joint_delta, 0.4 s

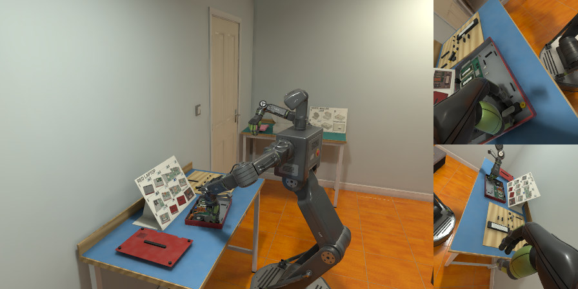R joints 97 63 -80 72 -57 93 113, 482 -361 316, 0 0 -100, 13 99 0, 14, tips 15 32 124, 24 62 126, 7 62 125, -10 40 66, -21 39 60. L joints 95 92 -128 108 106 -43 -64, 302 404 29, -7 17 -98, -40 90 18, 13, tips 15 -32 124, 23 -60 125, 6 -61 125, -10 -43 56, -22 -42 51. Torso joints 449. Base. Camera -537 1553 877, 56 -78 -29, -81 -58 0

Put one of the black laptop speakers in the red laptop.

R500500500501500500500501t500501500i500499500m500500501r500500499l500500499 L499499499500501502500506t500504500i500497500m500497500r500500500l500500500 B500500500
